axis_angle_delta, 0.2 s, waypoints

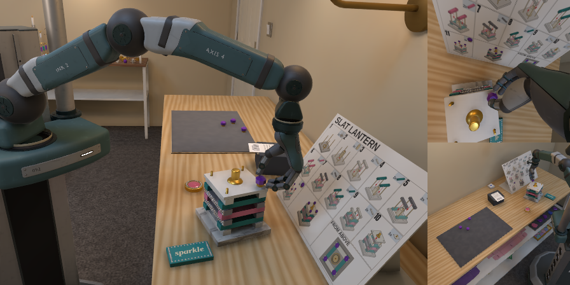R 580 321 161, -58 -17 -80, 76 22 -60, 21, tips 15 29 124, 22 65 125, 4 65 125. Base. Camera 918 -321 545, -57 72 -39, 77 63 5

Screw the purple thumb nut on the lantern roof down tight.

position: -0.2 0.2 0.0; rotation: 0.00 0.00 1.00 15.2; gripper: 2.1; thumb: 0.0 0.1 0.0; index: 0.0 -0.1 0.0; middle: 0.0 -0.1 0.0
base: 0.0 0.0 0.0
